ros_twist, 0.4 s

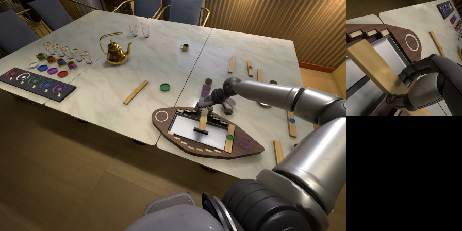R 456 -267 133, -6 -12 -99, 49 86 -13, 28, tips 13 17 105, 17 57 105, 3 57 106, -8 34 55. Base. Head -15 55. Camera 118 -23 674, 56 -15 -82, -26 -97 0

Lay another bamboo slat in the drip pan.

twist: {linear: {x: -0.002, y: 0.000, z: 0.001}, angular: {x: 0.00, y: 0.00, z: 0.00}}
gripper: {position: 0.013}
thumb: {thumb_x: 0.000, thumb_y: 0.000, thumb_z: 0.000}
index: {index_x: 0.000, index_y: 0.000, index_z: 0.000}
middle: {middle_x: 0.000, middle_y: 0.000, middle_z: 0.000}
ring: {ring_x: 0.000, ring_y: 0.000, ring_z: 0.000}
cmd_vel: {linear: {x: -0.138, y: -0.062}, angular: {z: -0.233}}
head: {pan: 0.00, tilt: 0.00}
